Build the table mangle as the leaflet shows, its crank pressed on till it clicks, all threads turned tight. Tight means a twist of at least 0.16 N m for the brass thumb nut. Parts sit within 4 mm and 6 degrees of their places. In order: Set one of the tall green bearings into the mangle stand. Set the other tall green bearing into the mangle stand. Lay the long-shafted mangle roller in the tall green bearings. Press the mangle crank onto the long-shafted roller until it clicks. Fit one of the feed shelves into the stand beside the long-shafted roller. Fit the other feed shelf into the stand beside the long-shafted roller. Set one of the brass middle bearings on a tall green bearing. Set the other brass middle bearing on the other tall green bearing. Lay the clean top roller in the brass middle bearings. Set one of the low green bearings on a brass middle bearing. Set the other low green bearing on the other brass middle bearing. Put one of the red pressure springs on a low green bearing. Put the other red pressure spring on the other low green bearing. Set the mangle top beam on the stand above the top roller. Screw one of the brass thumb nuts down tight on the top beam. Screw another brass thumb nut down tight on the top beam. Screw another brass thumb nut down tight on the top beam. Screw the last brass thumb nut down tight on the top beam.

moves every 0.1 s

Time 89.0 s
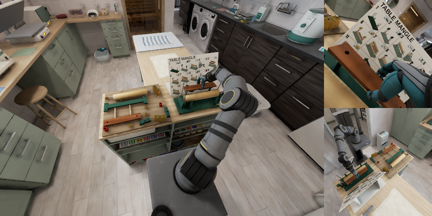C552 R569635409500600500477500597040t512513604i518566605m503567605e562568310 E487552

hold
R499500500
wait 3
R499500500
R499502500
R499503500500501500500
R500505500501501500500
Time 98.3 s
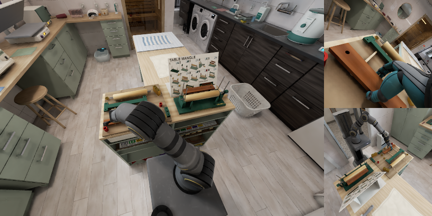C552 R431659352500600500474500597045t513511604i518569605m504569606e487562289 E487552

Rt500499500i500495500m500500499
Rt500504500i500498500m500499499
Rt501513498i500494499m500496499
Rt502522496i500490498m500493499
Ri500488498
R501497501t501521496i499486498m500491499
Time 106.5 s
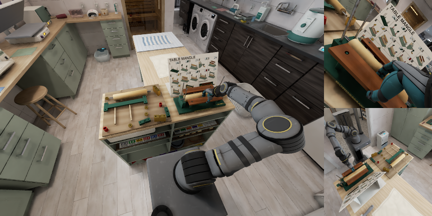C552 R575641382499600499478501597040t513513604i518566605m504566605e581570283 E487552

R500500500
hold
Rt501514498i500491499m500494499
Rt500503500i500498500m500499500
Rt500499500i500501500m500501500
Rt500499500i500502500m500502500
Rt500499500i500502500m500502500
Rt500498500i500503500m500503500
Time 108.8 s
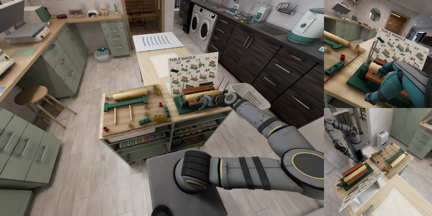C552 R553632361456590503490491599052t513507604i518572606m503572605e583571259 E487552

R430517495492502531500
R433519499491502529500
R443518501492501525500
R457514501494501519500
R476508501
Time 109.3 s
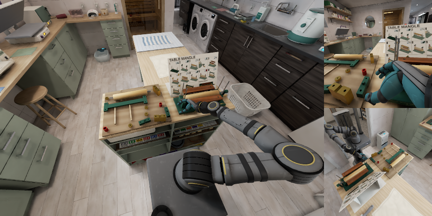C552 R526639360425566496494500600052t513507604i518572606m503572605e590581267 E487552

R491503500499500504500
hold
hold
R500500501
B500502500
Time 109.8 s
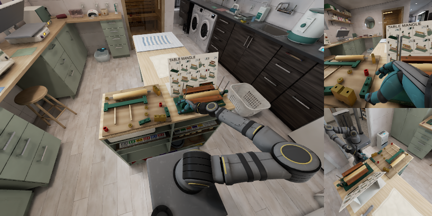C552 R525639360423564495494500600052t513507604i518572606m503572605e590583268 E487552

B500511500
B501523500
B501529500
R497500500 B501522500
hold
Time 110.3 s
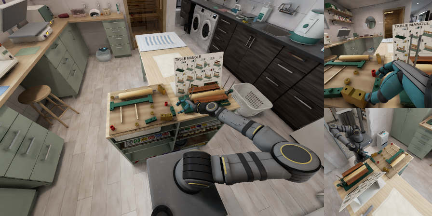C552 R525639360424565495494500600052t513507604i518572606m503572605e592583268 E487552

hold
hold
hold
hold
hold
hold
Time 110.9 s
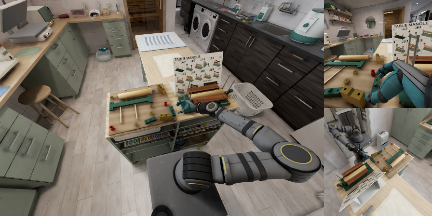C552 R525639360424564495494500600052t513507604i518572606m503572605e590583268 E487552

R486494497
R471490494
R456494490
R451505488
R461517490
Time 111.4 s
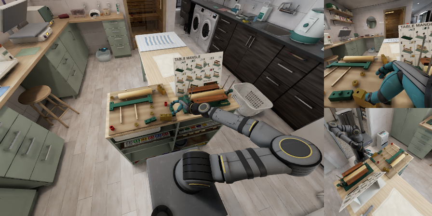C552 R511637357424564495494500600052t513507604i518572606m503572605e588577272 E487552

R476524494
R490521498
R497513500
hold
R500502501
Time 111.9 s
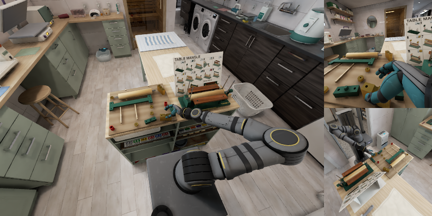C552 R505645355423564495494500600052t513507604i518572606m503572605e588579278 E487552

hold
hold
hold
R500509500500499500500t500505500i500496500m500495500
R499518501
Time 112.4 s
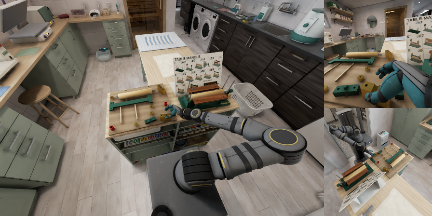C552 R505647355424564495493500600048t513509605i518570606m503570605e588580279 E487552

R499523501i500496500m500495500
R499520501t500504500i500496500m500495500
R500513500t500504500i500495500m500495500
Rt500504500i500495500m500495500
Rt500504500i500494500m500495500
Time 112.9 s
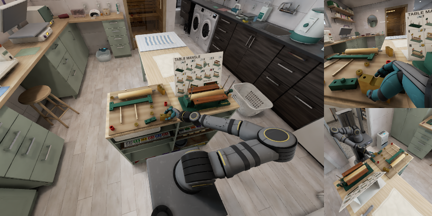C552 R505654355423564495493500600035t513515605i518564606m503562605e590586282 E487552

Rt500504500i500494500m500495500
Rt500504500i500494500m500495500
Rt500504500i500494500m500495500
Rt500504500i500494500m500495500
Rt500504500i500494500m500500501
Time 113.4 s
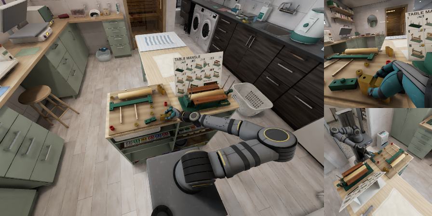C552 R505654355424564495493500600024t513520605i518556606m503556605e590586282 E487552

Rt500505500i500499500m500501500
Rt500501500i500498499m500499500
Rt500508498i500492498m500496499
Rt501516495i499485496m500493498
Rt502523492i499482494m500491497
R500498500t502522492
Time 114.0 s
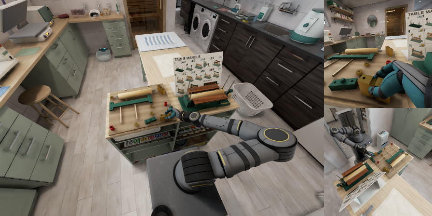C552 R505654355424564495493500600018t513523604i518554606m503554605e590586282 E487552

R502487501t502523492i499482493m501491497
R505473503500501500500
R515464506500507500500t504523492
R524462509500514500500
R532459512500519500500
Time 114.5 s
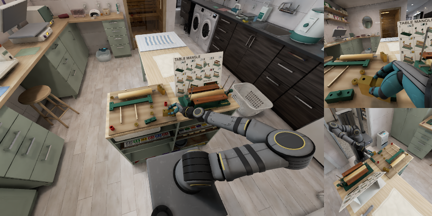C552 R511641358424565503504500600018t511522604i518553606m504554606e587577275 E487552

R536457514500521500500
R538456515500521500500
R538457516500521501500
R537457516500521501500t506524492i499484494
R537457515500521501500
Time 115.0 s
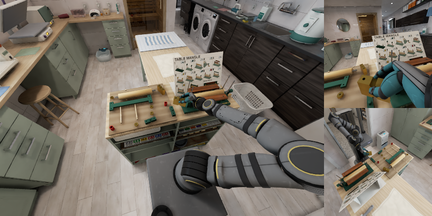C552 R528621365429564528537500593018t512522605i518553606m504554606e576561260 E487552

R537457515500521500500
R537457516501521500500
R537457516501521500500
R537457516501521500500
R537458516500521500500
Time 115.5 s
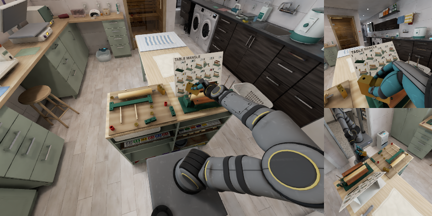C552 R546602373442564550565500576018t513522605i517553606m504554606e556548255 E487552

R537461516500521500500
R537467516500521500500
R538473517500521500500
R543481520500518500500
R549487522500514501500
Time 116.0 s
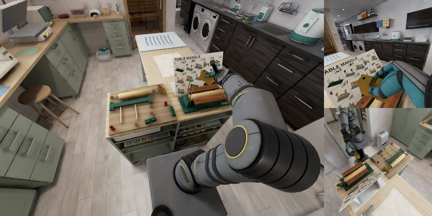C552 R565589381460565565585501552018t513522605i517553606m504554605e538542262 E487552

R550494522500510501500
R547498520500508500500
R544501520501508498500e473505554
R548504522502508498500
R554509523501509499500
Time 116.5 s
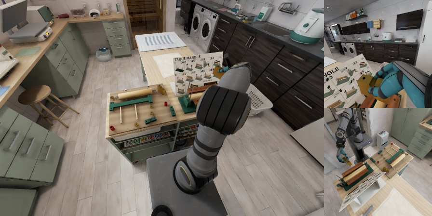C552 R587590391469565570592500540018t513522605i517553606m504553605e530543285 E487552

R557511524501510500500
R556510524501510500500
R555510524501510500500
R551510522500509500500
R542512518500508500500
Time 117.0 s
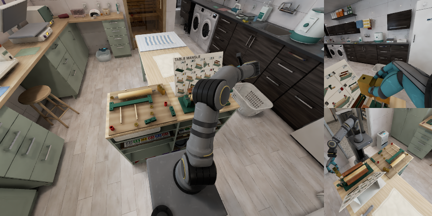C552 R612596402479565573596500527018t513522605i517553606m504554605e535556309 E487552

R529511512501506500500
R515508506
R505503502
R500500500
hold
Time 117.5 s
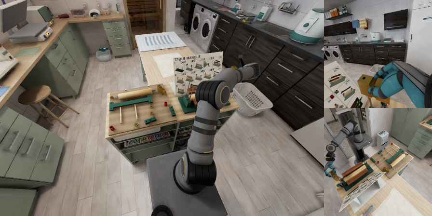C552 R618600405482564575597500523018t513522605i517553606m504553605e539562315 E487552

hold
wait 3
R499498498
hold
hold
hold
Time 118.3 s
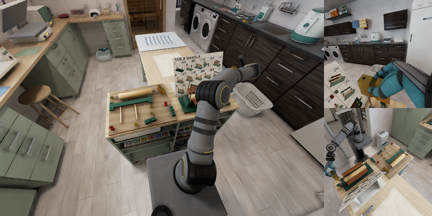C552 R618600404482564575597500523018t513522605i517553606m504553605e539562314 E487552

hold
R500500500
R500502500499500500500
R500503500
R500504499499501500500
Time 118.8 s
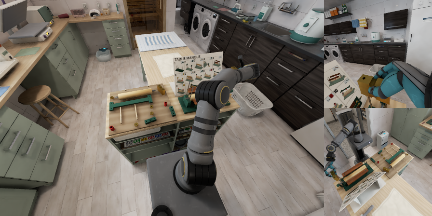C552 R618601405482565574597500523018t513522605i517553606m504553605e539562315 E487552

R500504499
R500504499
R500504500499500500500
R500504500
R500504500
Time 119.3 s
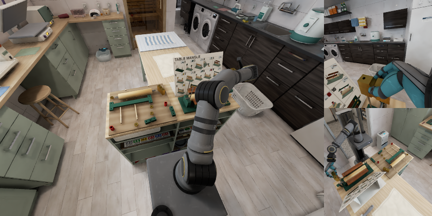C552 R618603405483566573598501522018t513522605i517553606m504553605e539563315 E487552

R500504499e499503502
R500503499
hold
hold
hold
R499506499
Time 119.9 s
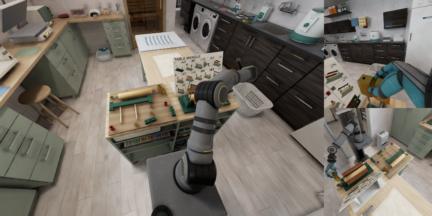C552 R618605405483566573598501522018t513522605i517553606m504553605e539563316 E487552

R499513499
R500512499
hold
hold
hold
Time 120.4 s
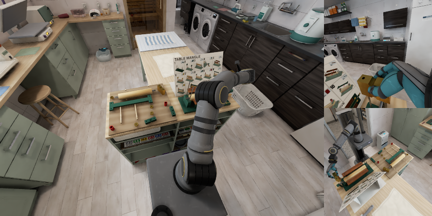C552 R618608405483565574597500522018t514522605i518553606m504553605e540564316 E487552

hold
R500495498
R500488498
R500487498
R500492499
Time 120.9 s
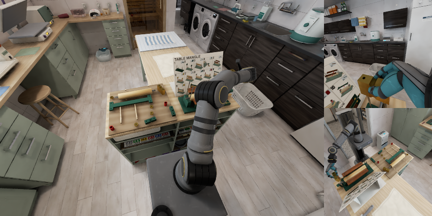C552 R618605404483566573598500522018t513522605i518553606m504553605e539563316 E487552

R500504500
R500512500
R500511500
hold
hold
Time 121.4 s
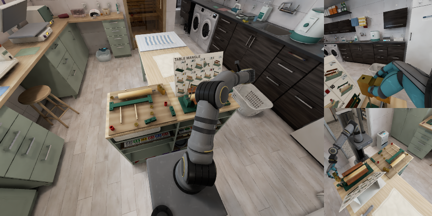C552 R618608405483565574597500522018t514522605i518553606m504553605e540564316 E487552

hold
R500494497
R500488497
R501487497
R500492498
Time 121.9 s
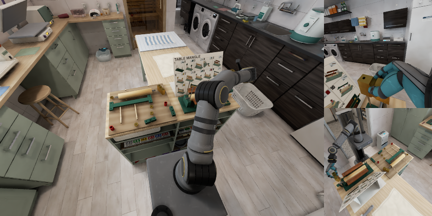C552 R618605404483566573597501522018t513522605i518553606m504554606e539563315 E487552

R500504499
R500511499
R500511499
hold
hold
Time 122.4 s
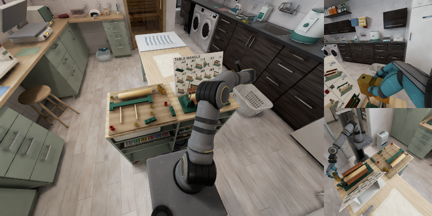C552 R618607404483565574598500522018t515522605i518553606m504553605e540563316 E487552

hold
R500496501t501524491i499484494m499493497
R499490502
R499489502
R499492500
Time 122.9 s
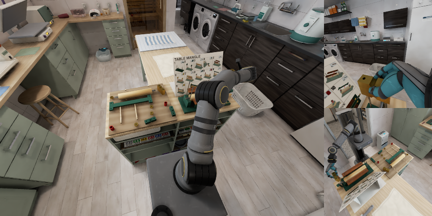C552 R618605405483566573597501522018t512522605i517553606m503554606e539563315 E487552

R500503499
R500511499
R500511499
hold
hold
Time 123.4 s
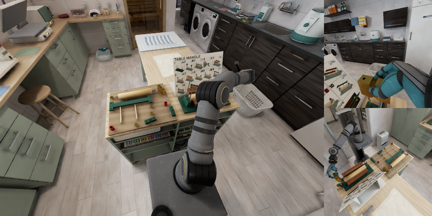C552 R618609405483566573598501522018t512522605i517553606m502554606e540563316 E487552

hold
R500513500e501504504
R500528500e503507506
R500542500e506511508
R499547499e507513509
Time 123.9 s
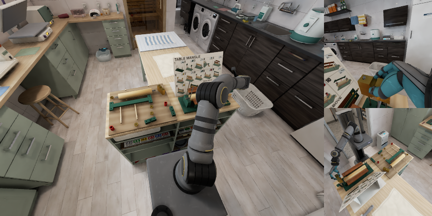C552 R618617405483566573597501522018t512522604i517553606m502554606e541566317 E487552

R500545499
R500541499
R500530499
R499521499
R499510499
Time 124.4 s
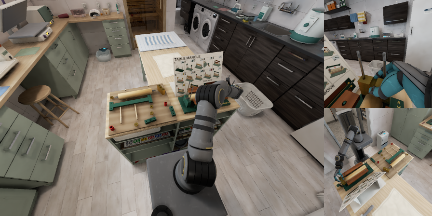C552 R618635405483566573598501522018t512522604i517553606m502554606e543572322 E487552

hold
R500499499
Rt505524491
hold
hold
hold
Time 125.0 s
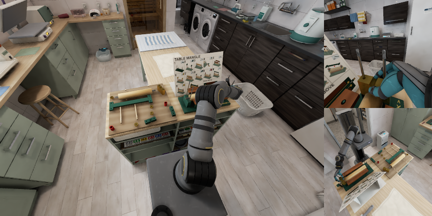C552 R618636405483566573598501522018t513522604i517553606m502554606e543573322 E487552

R500499500
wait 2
R499500500t502512497i500492498m501496499
Rt499500500i500499500m500500501
Rt500499500i500501500m500501500
R500500500t500499500i500502500m500502500
